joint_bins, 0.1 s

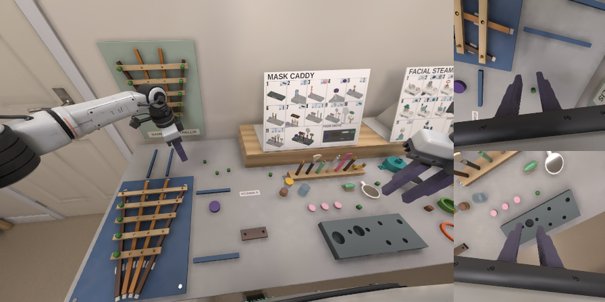R joints 74 103 -64 122 98 -97 -121, 289 -462 198, 1 -1 -100, -62 -79 0, 30. L joints 87 20 -93 61 -86 79 -30, 596 115 94, 3 -12 -99, 94 34 -1, 30. Torso joints 351. Base. Head -7 45. Camera 151 -10 542, 70 -9 -71, -13 -99 0

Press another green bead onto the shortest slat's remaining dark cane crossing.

128 128 128 128 128 128 128 60 124 111 129 105 128 125 122 59 128 128 128 128 128 128
